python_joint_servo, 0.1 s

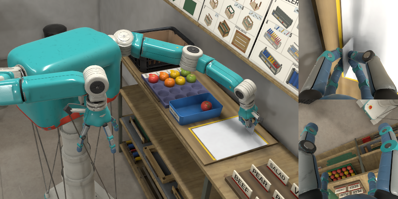R joints 111 57 -84 96 -64 92 151, 449 -177 284, 0 0 -100, 0 100 0, 126, tips 0 -73 123, 72 0 123, 0 72 123, -72 0 123. L joints 69 53 -65 45 -113 78 -60, 614 534 56, 13 31 -94, 41 -88 -24, 5, tips 0 8 122, 10 0 124, 0 -10 123, -9 0 123. Torso joints 455. Base. Camera 1128 -661 1011, -57 59 -57, 70 71 4
right.servo_j([1.935, 0.997, -1.463, 1.671, -1.112, 1.603, 2.636])
right.gripper.move(0.126)
right.move_thumb(0.000, -0.073, 0.123)
right.move_index(0.072, 0.000, 0.123)
right.move_middle(0.000, 0.072, 0.123)
right.move_ring(-0.072, 0.000, 0.123)
left.servo_j([1.208, 0.933, -1.126, 0.782, -1.969, 1.370, -1.042])
left.gripper.move(0.005)
left.move_thumb(0.000, 0.008, 0.122)
left.move_index(0.010, 0.000, 0.124)
left.move_middle(0.000, -0.010, 0.123)
left.move_ring(-0.009, 0.000, 0.123)
torso.move(0.455)
base.move(0.000, 0.000, 0.000)

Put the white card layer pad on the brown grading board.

left.servo_j([1.213, 0.941, -1.127, 0.800, -1.970, 1.379, -1.032])
left.gripper.move(0.012)
left.move_thumb(0.000, 0.012, 0.122)
left.move_index(0.015, 0.000, 0.124)
left.move_middle(0.000, -0.015, 0.123)
left.move_ring(-0.014, 0.000, 0.123)
